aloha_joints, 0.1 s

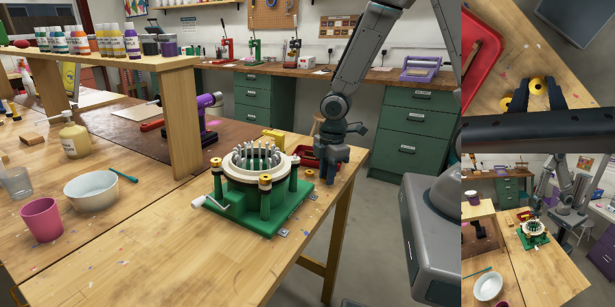R joints 27 22 11 141 -13 18 -45, 363 -95 876, 0 0 -100, -64 77 0, 26. Torso joints 532. Camera 316 643 1312, 39 -80 -44, -91 -42 -4
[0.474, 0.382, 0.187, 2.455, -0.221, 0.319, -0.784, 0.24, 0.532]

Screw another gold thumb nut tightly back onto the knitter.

[0.500, 0.337, 0.215, 2.452, -0.198, 0.367, -0.809, 0.01, 0.532]
